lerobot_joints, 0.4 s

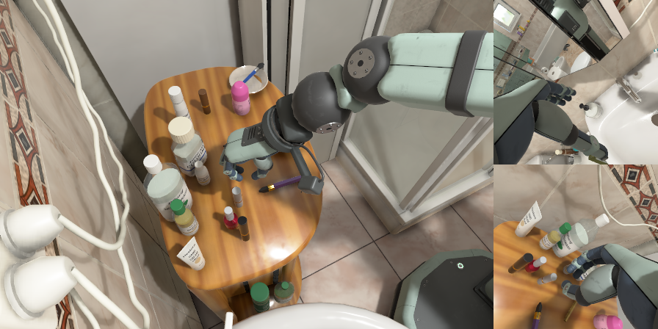R joints 133 5 -60 95 -33 -8 23, 483 -549 140, -2 0 -100, 72 -69 -1, 13, tips 14 30 102, 19 56 104, 5 56 103, -9 34 54. L joints 150 -11 46 63 54 -40 -12, 563 -21 334, 0 0 -100, -100 0 0, 81, tips 13 10 103, 18 -89 104, 3 -89 105, -11 -90 102. Torso joints 666. Camera 615 -310 640, -24 -44 -86, -82 57 -6
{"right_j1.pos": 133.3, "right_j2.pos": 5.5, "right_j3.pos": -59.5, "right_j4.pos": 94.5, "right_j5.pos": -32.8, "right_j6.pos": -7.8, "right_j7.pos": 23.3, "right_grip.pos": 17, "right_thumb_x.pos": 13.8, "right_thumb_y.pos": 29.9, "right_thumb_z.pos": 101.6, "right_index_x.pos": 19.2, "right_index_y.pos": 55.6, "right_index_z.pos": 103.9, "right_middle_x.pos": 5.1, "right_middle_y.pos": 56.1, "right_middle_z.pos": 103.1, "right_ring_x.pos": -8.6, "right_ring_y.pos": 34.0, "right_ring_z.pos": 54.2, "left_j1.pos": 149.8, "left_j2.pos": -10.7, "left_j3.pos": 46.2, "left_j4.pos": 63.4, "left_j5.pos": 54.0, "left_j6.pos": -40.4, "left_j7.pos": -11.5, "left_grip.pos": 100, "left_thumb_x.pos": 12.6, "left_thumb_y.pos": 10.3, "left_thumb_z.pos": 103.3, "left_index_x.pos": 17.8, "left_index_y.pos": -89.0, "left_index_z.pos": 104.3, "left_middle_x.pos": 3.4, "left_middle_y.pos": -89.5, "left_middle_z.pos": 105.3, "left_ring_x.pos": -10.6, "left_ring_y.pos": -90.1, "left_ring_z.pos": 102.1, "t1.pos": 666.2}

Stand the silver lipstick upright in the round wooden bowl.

{"right_j1.pos": 127.9, "right_j2.pos": 9.0, "right_j3.pos": -56.5, "right_j4.pos": 89.7, "right_j5.pos": -28.7, "right_j6.pos": -6.1, "right_j7.pos": 28.1, "right_grip.pos": 37, "right_thumb_x.pos": 12.6, "right_thumb_y.pos": 17.8, "right_thumb_z.pos": 104.5, "right_index_x.pos": 19.4, "right_index_y.pos": 60.5, "right_index_z.pos": 105.3, "right_middle_x.pos": 5.1, "right_middle_y.pos": 60.2, "right_middle_z.pos": 105.2, "right_ring_x.pos": -8.1, "right_ring_y.pos": 33.9, "right_ring_z.pos": 55.6, "left_j1.pos": 149.9, "left_j2.pos": -10.5, "left_j3.pos": 46.2, "left_j4.pos": 63.7, "left_j5.pos": 54.0, "left_j6.pos": -40.3, "left_j7.pos": -11.5, "left_grip.pos": 100, "left_thumb_x.pos": 12.6, "left_thumb_y.pos": 10.3, "left_thumb_z.pos": 103.3, "left_index_x.pos": 17.8, "left_index_y.pos": -89.0, "left_index_z.pos": 104.3, "left_middle_x.pos": 3.4, "left_middle_y.pos": -89.5, "left_middle_z.pos": 105.3, "left_ring_x.pos": -10.6, "left_ring_y.pos": -90.1, "left_ring_z.pos": 102.1, "t1.pos": 666.3}
